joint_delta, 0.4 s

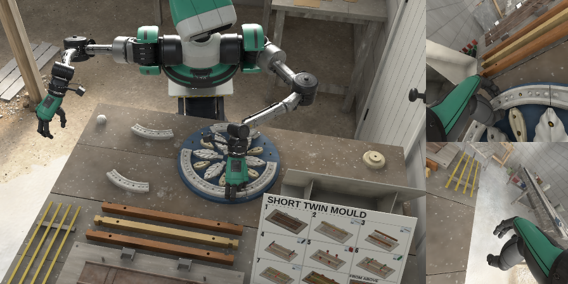R joints 128 110 -92 120 66 -87 45, 400 -535 123, -1 0 -100, 77 -64 -1, 46, tips 15 16 124, 24 77 125, 6 77 125, -9 40 66, -21 39 59. L joints 103 36 -89 93 59 -68 60, 637 78 35, 1 -4 -100, -100 7 -1, 29, tips 14 -24 124, 23 -68 126, 5 -68 125, -10 -42 56, -22 -42 51. Torso joints 165. Base. Camera 1579 -47 1309, -68 5 -73, 5 100 1

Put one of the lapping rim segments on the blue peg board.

R500500500500500500500501t500500500m500500500r500500500l500500499 L499500499501499501501501t500501500i500499500m500499500r500500500l501500500 B500500500
